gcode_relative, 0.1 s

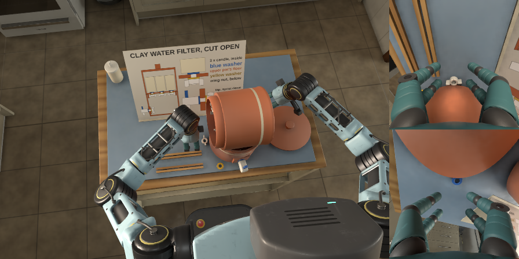R 562 -204 905, 30 13 -95, -45 89 -2, 44, tips 18 -30 131, 19 30 131, -19 30 131, -19 -31 131. L 438 127 882, 1 -9 -100, 100 -6 1, 48, tips 19 32 131, 19 -32 131, -19 -32 131, -19 32 131. Base. Camera 116 150 1941, 32 -3 -95, -11 -99 0

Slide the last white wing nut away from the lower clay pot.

T1 G91 G1 X0.0 Y0.0 Z0.0 A0.0 B0.0 C0.0 S43.6
T2 G91 G1 X0.1 Y-7.2 Z-4.6 A0.1 B0.6 C-0.1 S47.9
